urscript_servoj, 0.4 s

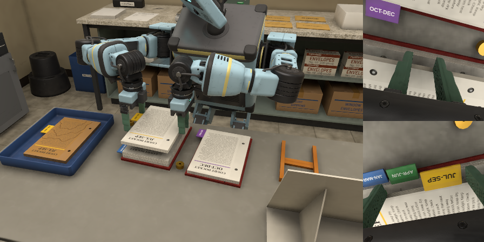R joints 130 40 -86 106 97 -99 -26, 497 -185 83, -1 -3 -100, -100 -4 1, 109. L joints 129 11 -84 91 96 -98 -7, 487 -6 81, 0 3 -100, 100 4 0, 29. Torso joints 319. Base. Camera 1272 280 632, -79 -30 -53, -35 94 -1
servoj([2.2708, 0.7038, -1.4938, 1.8501, 1.7011, -1.7311, -0.4495]) # right
rq_move(3) # right
servoj([2.2537, 0.1849, -1.4747, 1.5821, 1.6781, -1.7161, -0.1202]) # left
rq_move(187) # left
set_torso([0.319])
set_base([0.000, 0.000, 0.0000])

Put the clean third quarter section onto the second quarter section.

servoj([2.2623, 0.6999, -1.4865, 1.8567, 1.7072, -1.7078, -0.4424]) # right
servoj([2.2461, 0.1805, -1.4693, 1.5839, 1.6709, -1.6918, -0.1098]) # left
